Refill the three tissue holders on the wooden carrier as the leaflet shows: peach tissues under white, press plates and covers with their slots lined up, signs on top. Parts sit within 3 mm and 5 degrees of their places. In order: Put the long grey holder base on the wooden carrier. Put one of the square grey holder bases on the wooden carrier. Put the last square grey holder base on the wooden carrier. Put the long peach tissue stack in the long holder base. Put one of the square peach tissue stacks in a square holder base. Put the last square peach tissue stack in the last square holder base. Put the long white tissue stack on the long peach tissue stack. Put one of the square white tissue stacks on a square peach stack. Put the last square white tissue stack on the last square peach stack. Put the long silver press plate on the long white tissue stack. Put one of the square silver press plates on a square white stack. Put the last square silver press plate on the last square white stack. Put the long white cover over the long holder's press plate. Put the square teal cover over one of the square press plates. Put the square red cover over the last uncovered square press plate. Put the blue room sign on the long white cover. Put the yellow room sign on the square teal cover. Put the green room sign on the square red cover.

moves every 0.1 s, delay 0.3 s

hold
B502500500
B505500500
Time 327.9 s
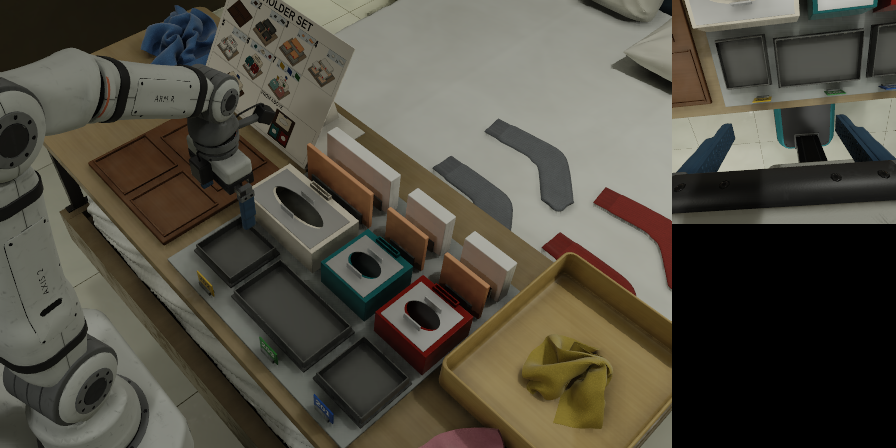C549 R458714446500600500564499424110e416607377

B507500500
hold
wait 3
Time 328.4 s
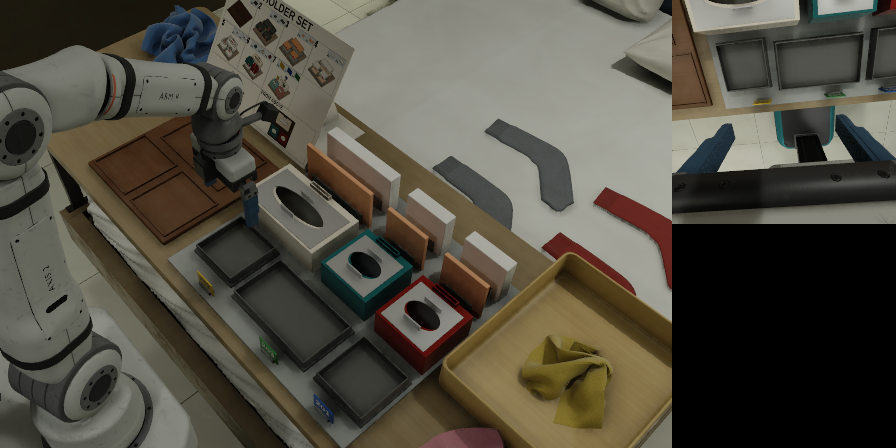C549 R459714447500600500564500424110e417607378

hold
hold
R500500499500499500460
R501503498500497500460
R502508497500493500460
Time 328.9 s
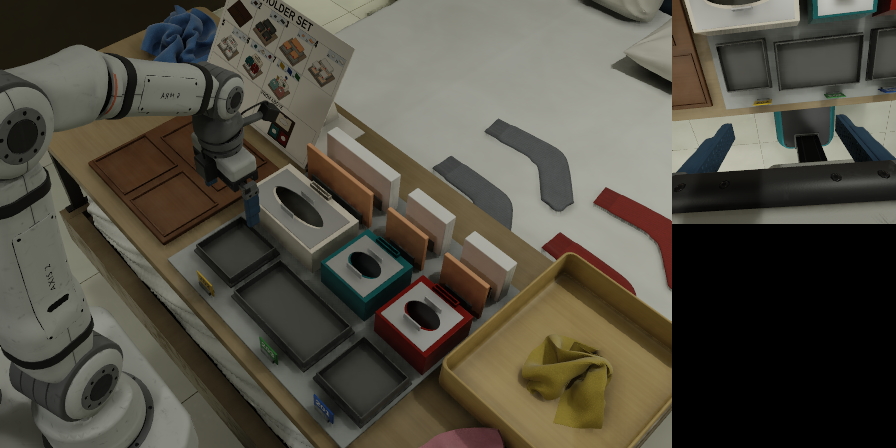C549 R459714447500600500564500423110e418607379

R503513495500488500460
R504517493500484500460
R505520491500482500460
R505521491500481500460
R506521491500480500460
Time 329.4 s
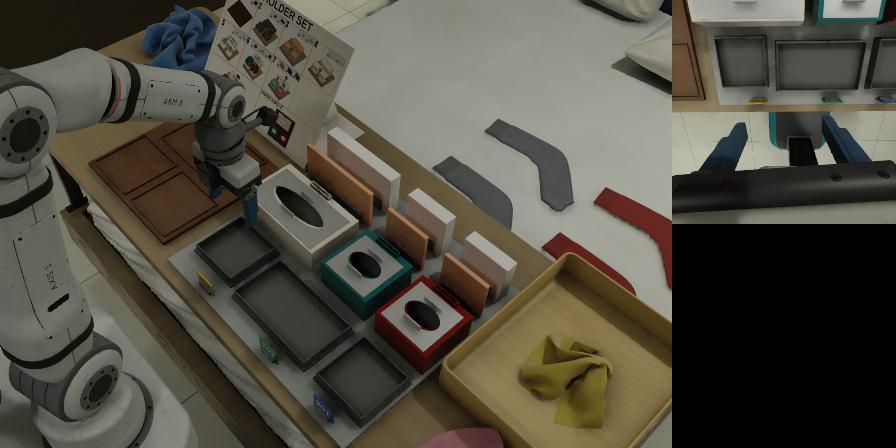C549 R460717446500600500573500432077e418607380

R506521491500480500463
R505521491500480500500
R505521491500481500500
R505521491500481500500
R505521491500481500500
